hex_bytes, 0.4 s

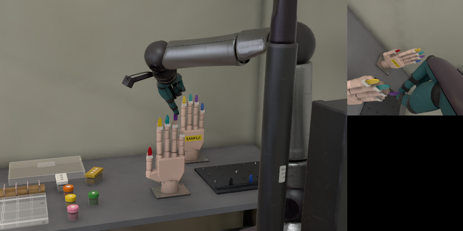R 7 347 1330, 38 90 20, -19 -13 97, 0, tips 15 38 124, 17 50 125, 6 45 63, -10 43 56, -22 42 51. Camera 616, 0 27 96, 100 -1 0

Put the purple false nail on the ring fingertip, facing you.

8468218768287FC7E6FFF800800800800800800800800800800800800800800800
